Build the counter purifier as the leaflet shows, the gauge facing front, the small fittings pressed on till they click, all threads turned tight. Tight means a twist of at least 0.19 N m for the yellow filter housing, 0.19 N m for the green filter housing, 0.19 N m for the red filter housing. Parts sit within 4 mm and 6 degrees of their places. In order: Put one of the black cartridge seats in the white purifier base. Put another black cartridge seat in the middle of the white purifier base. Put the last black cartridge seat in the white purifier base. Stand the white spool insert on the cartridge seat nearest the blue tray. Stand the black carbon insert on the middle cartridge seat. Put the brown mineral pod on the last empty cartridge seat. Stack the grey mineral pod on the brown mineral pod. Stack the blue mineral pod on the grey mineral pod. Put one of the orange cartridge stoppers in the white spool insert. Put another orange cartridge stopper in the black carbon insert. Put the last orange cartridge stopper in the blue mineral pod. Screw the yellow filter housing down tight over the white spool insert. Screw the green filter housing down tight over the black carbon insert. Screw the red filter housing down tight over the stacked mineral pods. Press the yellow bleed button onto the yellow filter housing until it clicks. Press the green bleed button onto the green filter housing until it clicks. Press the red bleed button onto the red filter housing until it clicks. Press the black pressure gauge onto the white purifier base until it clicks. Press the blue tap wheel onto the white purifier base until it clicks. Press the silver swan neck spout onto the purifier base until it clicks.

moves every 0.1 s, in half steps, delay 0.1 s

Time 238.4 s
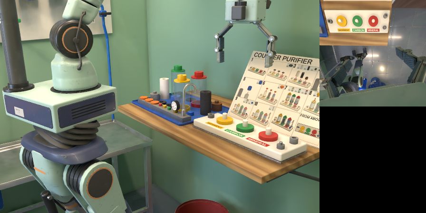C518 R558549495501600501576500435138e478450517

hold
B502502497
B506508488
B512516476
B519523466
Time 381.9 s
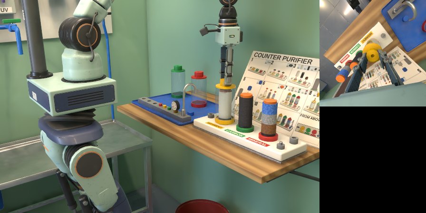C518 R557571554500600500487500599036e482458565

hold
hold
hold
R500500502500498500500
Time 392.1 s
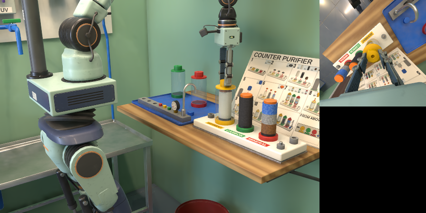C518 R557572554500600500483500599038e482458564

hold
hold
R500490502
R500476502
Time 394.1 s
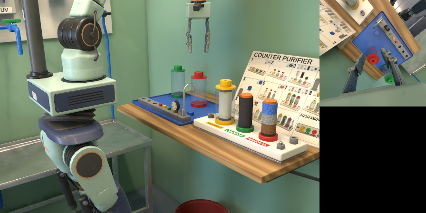C518 R538552618500600499401500485056e468454574

R470510601502428502500
R472512601502428502500
R470516605502426500500
R470520603502428500500
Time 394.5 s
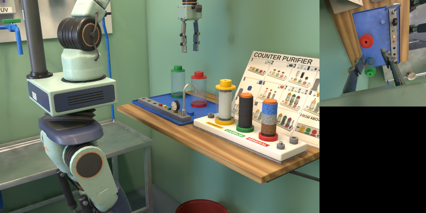C518 R531554640500600500424500434056e471461582

R470524603500428500500
R472528601500428500500
R472534599502430500500
R475540588502438502500
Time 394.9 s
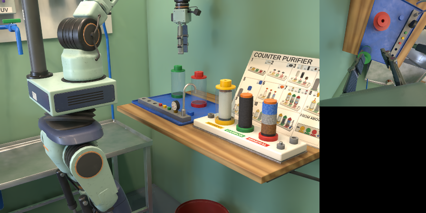C518 R525559662501600499469499405056e474473593

R481542566502454500500
R489538539502474500500
R495524516502488500500
R498512506
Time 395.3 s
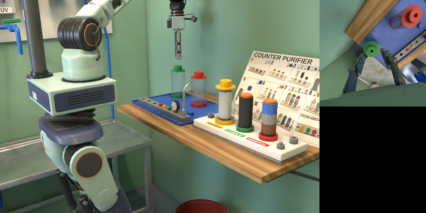C518 R521567677500600500504500400056e476486602

R500502502
hold
R500500500500500500500
hold
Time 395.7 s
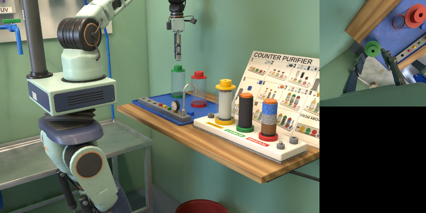C518 R520568677500600500506500400056e476487603

R500500500
R500506498
R502518498
R502534500
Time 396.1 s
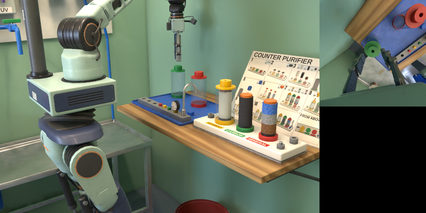C518 R520569677500600500506500400056e476487603

R500544500
R500544498
R500530498
R500516500
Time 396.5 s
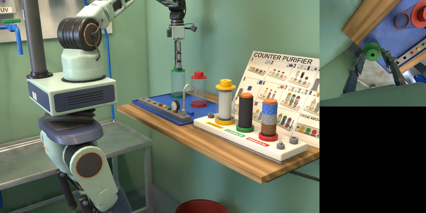C518 R521578677500600500506500400057e477489603

R500508500
hold
R500500500
R500498500500500500460
R500500500500500500460
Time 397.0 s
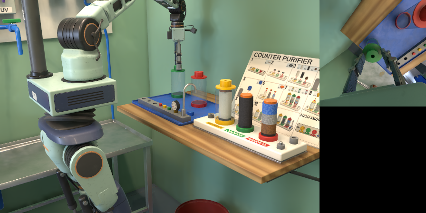C518 R521580677500600500506500400057e477490604

R500500500500500500460
R500500500500500500460
R500500500500500500462
hold
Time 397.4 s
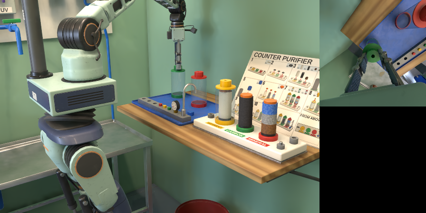C518 R521580677500600500506500400038e477490604

hold
hold
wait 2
R500482500
R500460498500498500500
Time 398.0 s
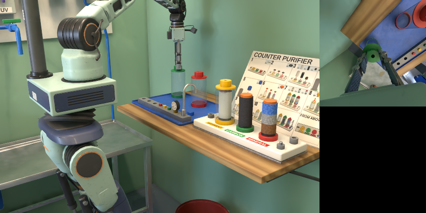C518 R521579677500600500506500400037e477490604

R497432484500490500500
R493418464500482500500
R487420441500470500500
R486428421500460500500
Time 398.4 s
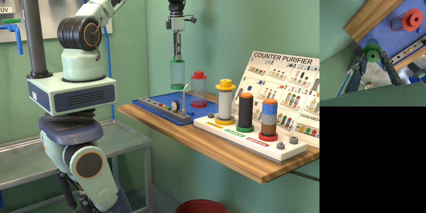C518 R520565672501600500516500401037e475482600

R487440411500456502500
R488446405498452502500
R490452400498450502500
R492458400498450502500
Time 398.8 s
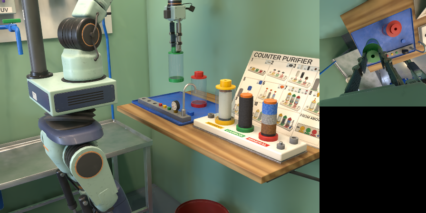C518 R517553652501600501548501412037e471462583

R496462398498448502500
R500466398498448500500
R502470398498448500500
R502470396498448502500
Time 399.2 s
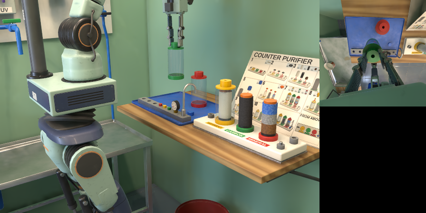C518 R516545630501600501578500437037e466449565

R505470393498446502500
R507474393498446502500
R512476395498446500500
R516476394498446500500
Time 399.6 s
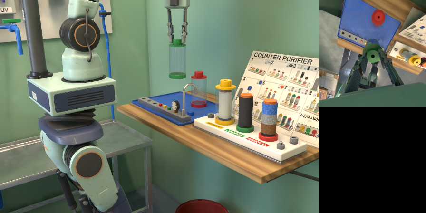C518 R517539607500600501596501472037e458442551

R516478394498446500500
R518480394500446502500
R522482394500446502500
R528484395498446500500
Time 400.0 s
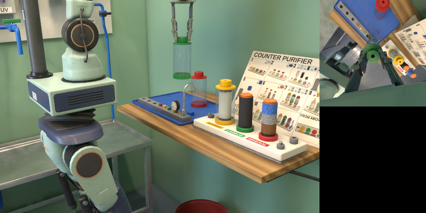C518 R521535584499600501599501512037e450439542

R530486399498446498500
R534486399498444500500
R540486398498444500500
R546488400500444500500
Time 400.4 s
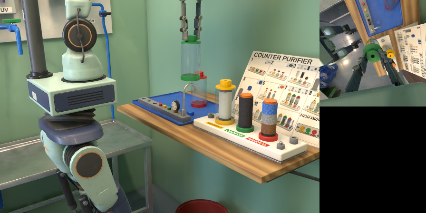C518 R528532562499600500586500551037e447438538

R551492408500446500500
R559494411500446500500
R570496420498444498500
R579498429498444498500
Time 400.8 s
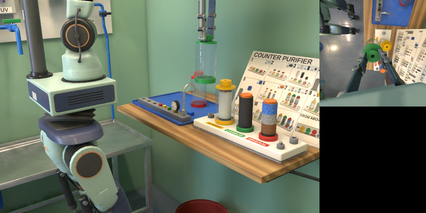C518 R540530542499600501559500581037e454440536

R590502445500444498500
R597508460500446500500
R587512483500454500500
R574516502500462498500e566536475
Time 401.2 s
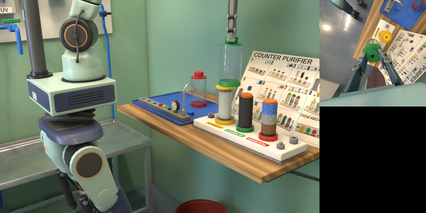C518 R559531531498600500523500597037e471446533

R559518507500468496500e552534454
R541520507500478498500e537526455
R525520506502488498500e522516470
hold
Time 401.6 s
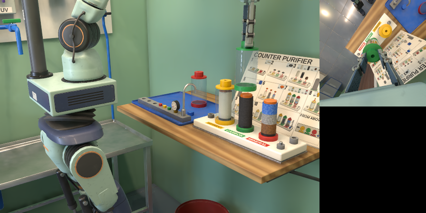C518 R570535532499600499502501600037e484453526

R500502502
R500498502
hold
R500504502
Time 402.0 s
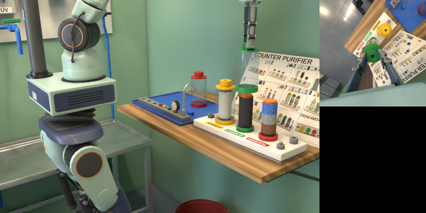C518 R571536533500600500502500600037e485454524

R500518502
R500538504
R500562502
R500580502
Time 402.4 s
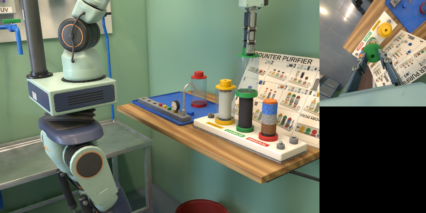C518 R571542534500600500502500600037e486455524

R498588500
R498586500
R500572500
R500556500500498500500e518520480
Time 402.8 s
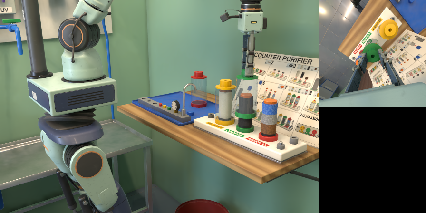C518 R571561534499600500502500600037e490458523

R498536500e513514481
R498522498
R500516500
R500514500
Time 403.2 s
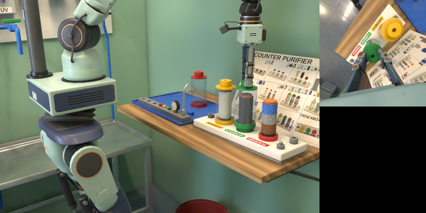C518 R571569533500600500501500600037e493461520

hold
hold
R500502506500524500500
R500502506500550500500
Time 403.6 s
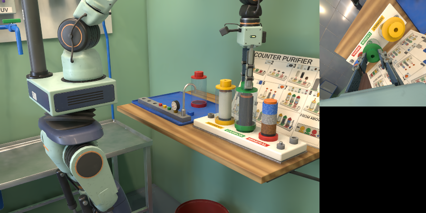C518 R571570533500600500503500600037e494462520

R500502504500576500500
R500502504498594500500
R500502504498604500500
R500502504498604500500
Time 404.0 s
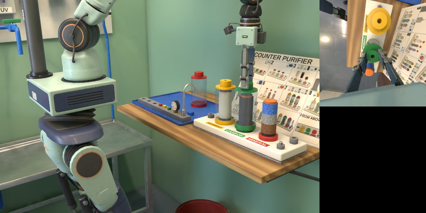C518 R571570533500600500558500581037e494461524

R500502504500606500500
R500502502500606500500
R500502502500606500500
R498502502498604500500
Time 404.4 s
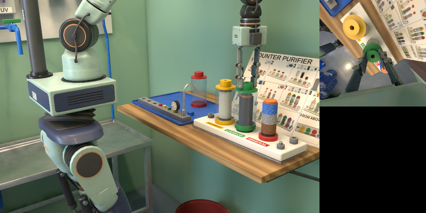C518 R571570533500600501599500516037e494460529

R498502502498606500500
R498502502498606500500
R498502502498606500500
R498502502498606500500
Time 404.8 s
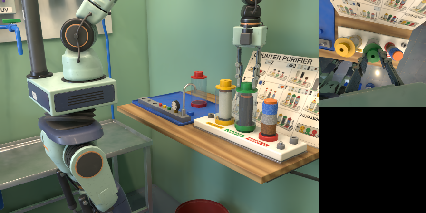C518 R571570533500600501581501441037e494460535

R498502502498604500500
R496502502498604500500
R496500502498606500500
R496500502498604500500
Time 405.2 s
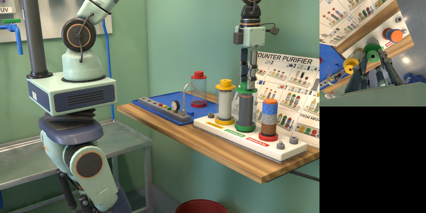C518 R572570533500600501516501401037e494461541

R496500502498606500500
R496500502498606500500
R498500502498606500500
R498500502498604502500
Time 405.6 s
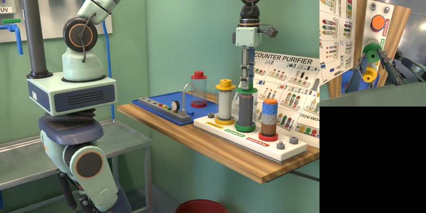C518 R571570533501600500442501419037e494461547

R498500502500606500500
R498500502500606500500
R498500502500604500500
R498498502498604500500
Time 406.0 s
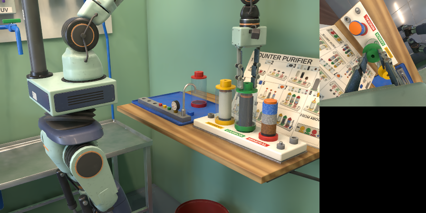C518 R571570533501600500401501484037e494463553

R498498502498606500500
R498498502500604500500
R500498502500606498500e503520536
R500498502498606498500
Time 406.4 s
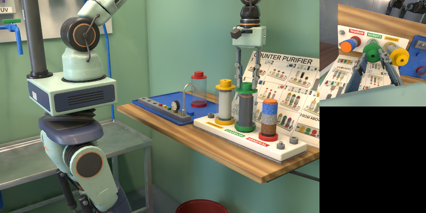C518 R571571533500600500419500559037e495467559

R500498502498604500500
R500498500498602498500
R500498500498584498500
R500498500498564500500
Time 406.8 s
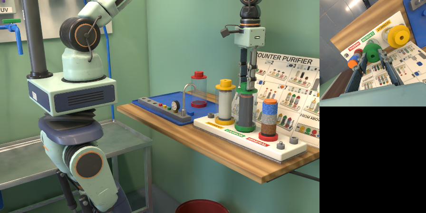C518 R571571533500600501481499598037e496471566

R500496500498536500500
hold
hold
R500498500498500500514
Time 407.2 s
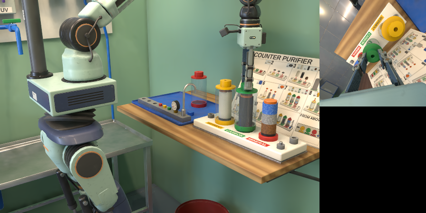C518 R571571533500600501503499600037e496473568

hold
hold
hold
R500500500500496500500
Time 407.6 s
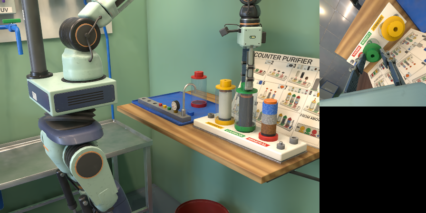C518 R571571533500600500503500600051e496473568

R500500500500476500500
R500500498500452502500
R500500498500424502500
R500500500500402500500
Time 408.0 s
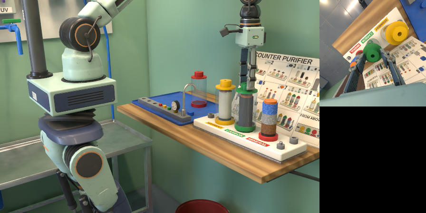C518 R571571533499600500478500597051e496472567

R498500502500394500500
R500500500500392502500
R500500500502388502500
R500500500502390502500
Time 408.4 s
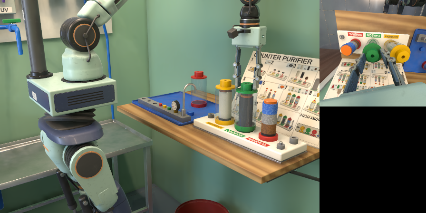C518 R571571533500600499415500552051e495468561

R500500500502390500500
R500500500502392500500e496488474
R500500500500392500500
R500500500500388500500
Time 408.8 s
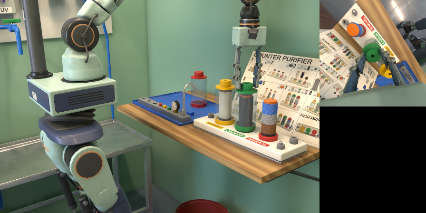C518 R571571533500600500403500474051e494464554

R500500500500390502500
R500500500502392502500
R500500500502392502500
R500500500502390500500
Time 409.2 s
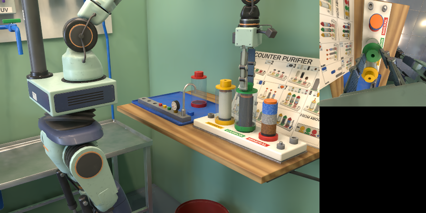C518 R571571533500600500454500411051e494462548

R500498500500392500500
R500498500500392500500
R500500500500390502500
R500502500502392502500
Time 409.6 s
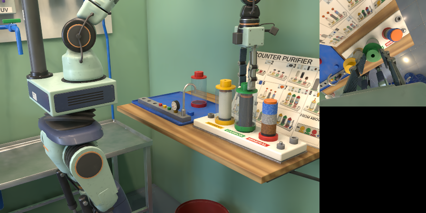C518 R571570533500600500534500406051e493461541

R500500502502392500500
R500500500502388500500
R500500500500390500500
R500500500500392500500
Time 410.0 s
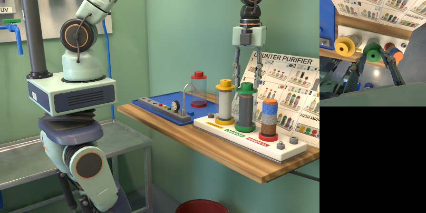C518 R571570533500600501592500460051e493460534

R500500500500392500500
R500500500500394502500
R500500500502390502500
R500500500502390500500
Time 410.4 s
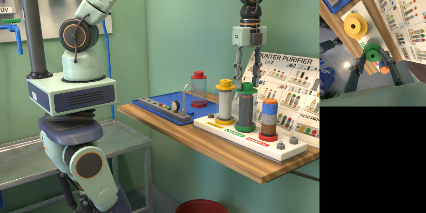C518 R571570533499600500592501539051e494461529

R500500500502390500500
R498500502500392500500
R500500500500392500500e500502480
R500500500502396500500
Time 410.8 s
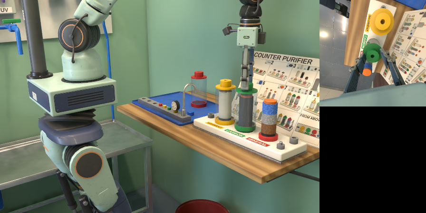C518 R571570533500600500533501594051e494461522

R500502500502416502500e504516450
R498504500500438502500e507532413
R502500498500464500500e504532421
hold
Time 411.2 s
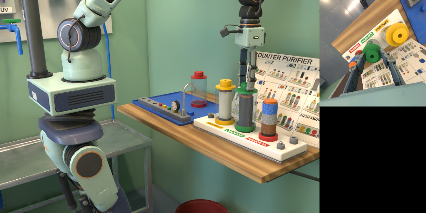C518 R571571533499600499478501597051e495465512

R500498504
R500500504500500500500
R500500500
R500500500502500500460
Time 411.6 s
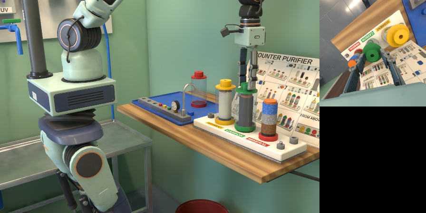C518 R571570533500600499475501597051e495467507

R500500500502500500460
R500500500500500500460
R498500502500500500460
R498500502
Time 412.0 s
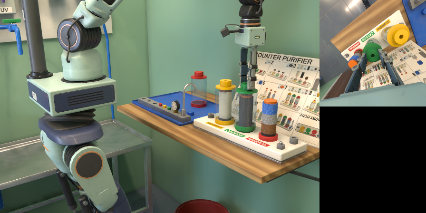C518 R571570533500600500475500597039e495467507

hold
R498500502500502500500
R498500502500518500500
R498500502500540500500
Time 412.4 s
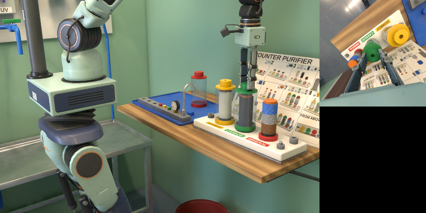C518 R571570533500600500477500597039e495467507

R498500502500568500500
R498500502498592500500
R498500502498608500500
R498500502498610500500
